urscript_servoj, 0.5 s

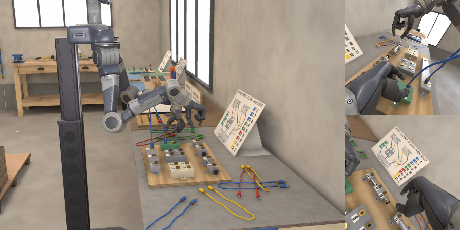R joints 68 22 -53 104 43 -78 -29, 485 -268 1042, 12 6 -99, 90 42 14, 14, tips 15 27 124, 15 67 125, 6 44 74, -10 40 66, -21 39 60. L joints 19 28 -56 68 82 -69 -20, 381 -86 959, -62 -45 -64, -58 81 0, 14, tips 15 -27 124, 15 -67 126, 6 -44 74, -10 -41 66, -21 -39 59. Torso joints 742. Base. Camera 123 -1955 1524, 14 96 -25, 99 -15 -1
servoj([1.1854, 0.3886, -0.9238, 1.8235, 0.7470, -1.3600, -0.5145]) # right
rq_move(218) # right
set_thumb([0.015, 0.027, 0.124]) # right
set_index([0.015, 0.067, 0.125]) # right
set_middle([0.006, 0.044, 0.074]) # right
set_ring([-0.010, 0.040, 0.066]) # right
set_little([-0.021, 0.039, 0.060]) # right
servoj([0.3340, 0.4842, -0.9812, 1.1843, 1.4296, -1.1971, -0.3515]) # left
rq_move(219) # left
set_thumb([0.015, -0.027, 0.124]) # left
set_index([0.015, -0.067, 0.126]) # left
set_middle([0.006, -0.044, 0.074]) # left
set_ring([-0.010, -0.041, 0.066]) # left
set_little([-0.021, -0.039, 0.059]) # left
set_torso([0.742])
set_base([0.000, 0.000, 0.0000])

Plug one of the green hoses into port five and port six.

rq_move(219) # right
set_middle([0.006, 0.044, 0.075]) # right
set_ring([-0.010, 0.040, 0.065]) # right
servoj([0.3150, 0.4749, -0.9786, 1.1551, 1.4301, -1.1730, -0.3765]) # left
rq_move(217) # left
set_base([0.000, 0.000, 0.0001])
